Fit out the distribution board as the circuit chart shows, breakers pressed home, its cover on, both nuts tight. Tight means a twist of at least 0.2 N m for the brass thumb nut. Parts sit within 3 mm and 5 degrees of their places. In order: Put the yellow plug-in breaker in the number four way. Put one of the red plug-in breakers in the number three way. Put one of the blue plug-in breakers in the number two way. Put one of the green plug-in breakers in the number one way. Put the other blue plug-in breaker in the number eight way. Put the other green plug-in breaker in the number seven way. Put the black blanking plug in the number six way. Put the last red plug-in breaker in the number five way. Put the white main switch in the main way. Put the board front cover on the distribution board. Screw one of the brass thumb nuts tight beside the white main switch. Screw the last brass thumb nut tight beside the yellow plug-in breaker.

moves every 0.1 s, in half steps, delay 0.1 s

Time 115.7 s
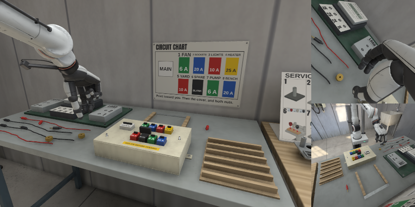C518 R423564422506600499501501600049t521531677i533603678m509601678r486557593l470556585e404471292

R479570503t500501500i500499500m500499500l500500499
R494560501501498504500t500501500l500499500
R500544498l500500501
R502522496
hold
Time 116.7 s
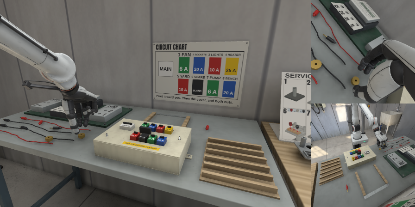C518 R417582424500600500497500600042t522535677i533598678m509598678r486557594l470555585e406471300

R500534498t500504500i500494500m500495500
R500520498t500504500i500494500m500495500
R500510498t500504500i500494500m500495500
Rt500505500i500494500m500495500
Ri500494500m500495500
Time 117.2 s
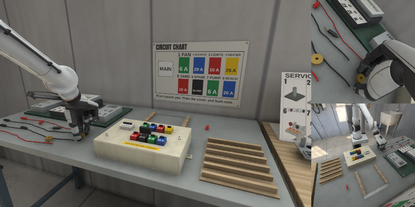C518 R418590424500600500497500600027t522541677i533588678m509590678r486557594l470555585e407471305

Rt500506500i500493500m500495500
R500506500t499502500i500499500m500495500
Rt500505499i500497499m500499499l500500499
Rt500511497i499495498m500497498r500500498l500500497
R500504498t501517495i499492497m500495497r500500496l501500496
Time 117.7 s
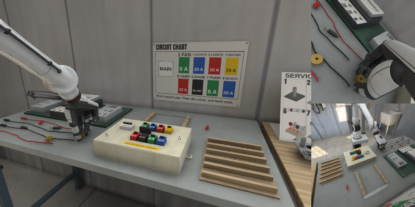C518 R418589424500600499497501600021t522541678i534583679m509584678r486557594l470556585e407472305

R500502498t501518495i498492497m500494497r500500496l501501496
Ri498491497m499493497r500500496l501501496
R500496498r500500496l501501496
R500474498r499500496
R500444498r499501496l500501497
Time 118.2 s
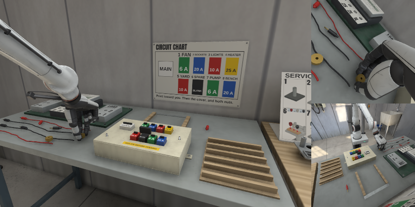C518 R418589424500600500497500600018t522544677i534583678m508584677r486557587l470557579e407472304

R500420498r500501496l500501497
R504410497
R518412486r500501497l500501497
R534422472
R556444457r499502498l500501498
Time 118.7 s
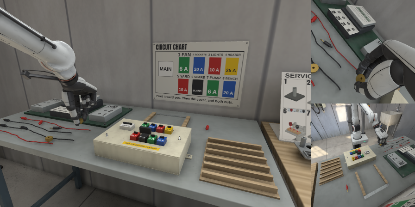C518 R419570423500600500497500600018t522544677i534583678m508584677r486558582l470558574e405471295

R574470443498496500500
R587488434
R589498433498496500500r500502499
R587500434498496500500
R585504434496496499500
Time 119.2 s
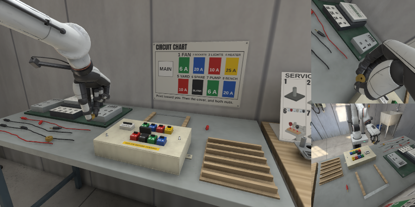C518 R438562409500600501495499600018t522544677i534583678m508584677r486560580l469559572e401471286

R565514448
R543524467498498500500
R522518483
hold
R500500498
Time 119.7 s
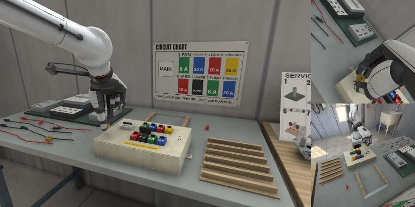C518 R453565398499600501492499600018t522544677i534583678m508584677r486561580l469559572e400471287

R500500498498500498500
hold
hold
R499514504
R497526506
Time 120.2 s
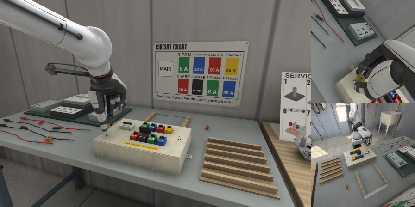C518 R453565397500600500492500600018t522544677i534583678m508584677r486561580l469559572e400471286

R498524504
R500512500
R500508500
R500508500
R500508498
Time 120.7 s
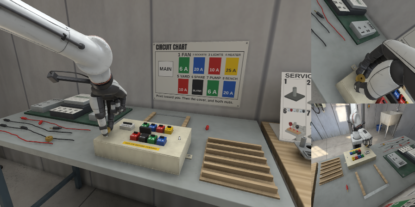C518 R453570398500600500492500600018t522544677i534583678m508584677r486561580l469559572e402471288

R500508498500504500500
R500506498500518500500
R500502500502534500500
R500498500502540500500
R500498500500542500500
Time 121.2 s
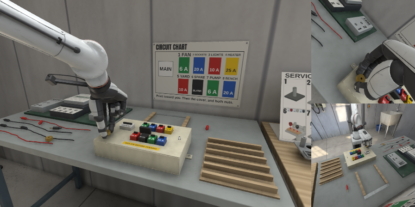C518 R453573398500600500506500600018t522544677i534582678m508584677r486561580l469559572e401471286

R500498500500540498500
R500498500500536498500
R500498500500532498500
R500498500500532498500
R500498502500534500500
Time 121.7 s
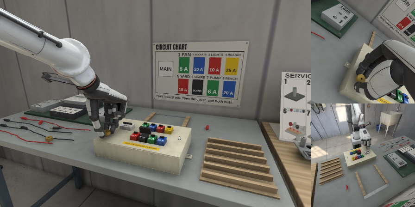C518 R453573398499600500541500591018t521544677i534582678m508584677r486561580l469559572e399471281

R500498502500536500500
R502498500500536498500
R502498500500534498500
R500496502500522498500
hold
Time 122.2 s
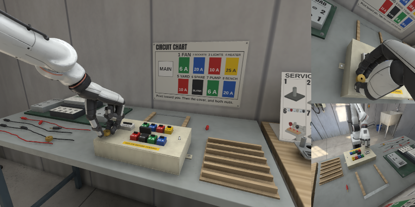C518 R453573398499600500569500573018t521544677i534582678m508584678r486561580l469559572e400471280

hold
hold
R501498496500500500500t502510498i499495499m500496499
R501500490t500501500i500499500m500499500
R500500482t500499500i500501500m500501500
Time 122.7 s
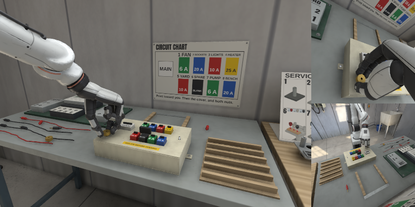C518 R453573398500600500571500570019t521544677i534582678m508585678r486561580l469559572e400471280

R501502476t499498500m500501499
R501504474t500497500i499499499m500501499
R500506472t500496500i498496498m500501499
R501506464t500493500i498503497m500508500r500499502l500499502
R501506458i497501496m500509500r500500505l501497508
